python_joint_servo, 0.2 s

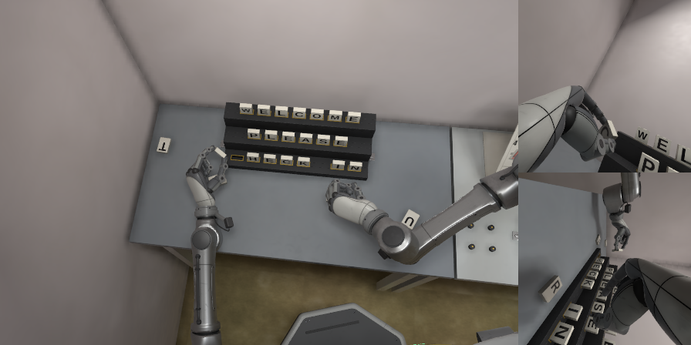R joints 63 43 -107 129 -22 -77 42, 530 -45 982, 80 -24 -56, 31 95 4, 20, tips 14 25 134, 17 76 136, 7 47 80, -11 43 71. L joints 4 23 -4 101 113 2 -34, 692 271 979, 78 -61 -15, -57 -59 -57, 16, tips 15 -28 134, 16 -73 135, 7 -48 68, -12 -46 60. Torso joints 814. Base. Camera 198 185 2088, 35 -1 -94, -19 -98 -6
right.servo_j([1.093, 0.752, -1.865, 2.246, -0.378, -1.341, 0.731])
right.gripper.move(0.020)
right.move_thumb(0.014, 0.025, 0.134)
right.move_index(0.017, 0.076, 0.136)
right.move_middle(0.007, 0.047, 0.080)
right.move_ring(-0.011, 0.043, 0.071)
left.servo_j([0.078, 0.397, -0.073, 1.771, 1.974, 0.036, -0.590])
left.gripper.move(0.016)
left.move_thumb(0.015, -0.028, 0.134)
left.move_index(0.016, -0.073, 0.135)
left.move_middle(0.007, -0.048, 0.068)
left.move_ring(-0.012, -0.046, 0.060)
torso.move(0.814)
base.move(0.000, 0.000, 0.000)

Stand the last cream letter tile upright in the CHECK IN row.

right.servo_j([1.094, 0.754, -1.864, 2.247, -0.377, -1.340, 0.731])
right.move_thumb(0.015, 0.025, 0.134)
left.servo_j([0.087, 0.364, -0.217, 1.826, 2.157, 0.457, -0.661])
left.gripper.move(0.000)
left.move_thumb(0.016, -0.048, 0.128)
left.move_index(0.019, -0.055, 0.130)
left.move_middle(0.007, -0.048, 0.069)
torso.move(0.813)
